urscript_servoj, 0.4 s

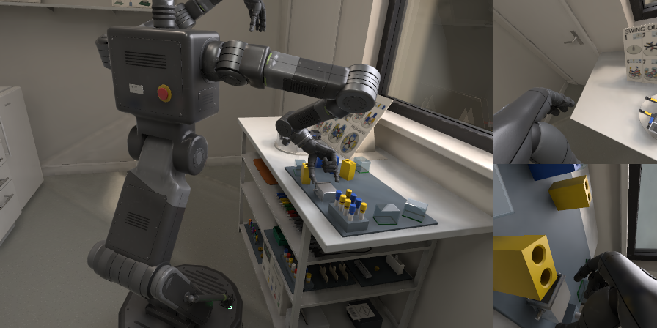R joints 55 83 -103 132 29 -108 101, 172 -486 897, -51 -40 -76, 62 -79 0, 43, tips 15 6 125, 15 87 126, 6 43 74, -10 40 66, -22 39 60. L joints 106 -3 -57 68 56 -110 59, 499 -70 1339, 0 0 -100, -100 0 0, 96, tips 15 12 123, 21 -106 124, 4 -106 125, -13 -107 122, -28 -104 102. Torso joints 378. Base. Camera -803 -639 1367, 83 38 -41, 43 -90 4
servoj([0.9631, 1.4449, -1.8015, 2.2994, 0.4980, -1.8764, 1.7636]) # right
rq_move(140) # right
set_thumb([0.015, 0.006, 0.125]) # right
set_index([0.015, 0.087, 0.126]) # right
set_middle([0.006, 0.043, 0.074]) # right
set_ring([-0.010, 0.040, 0.066]) # right
set_little([-0.022, 0.039, 0.060]) # right
servoj([1.8537, -0.0596, -1.0023, 1.1857, 0.9754, -1.9235, 1.0297]) # left
rq_move(0) # left
set_thumb([0.015, 0.012, 0.123]) # left
set_index([0.021, -0.106, 0.124]) # left
set_middle([0.004, -0.106, 0.125]) # left
set_ring([-0.013, -0.107, 0.122]) # left
set_little([-0.028, -0.104, 0.102]) # left
set_torso([0.378])
set_base([0.000, 0.000, 0.0000])

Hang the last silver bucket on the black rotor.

servoj([0.9339, 1.4125, -1.8144, 2.2593, 0.4815, -1.8533, 1.7909]) # right
rq_move(141) # right
set_thumb([0.015, 0.007, 0.125]) # right
set_little([-0.021, 0.039, 0.059]) # right
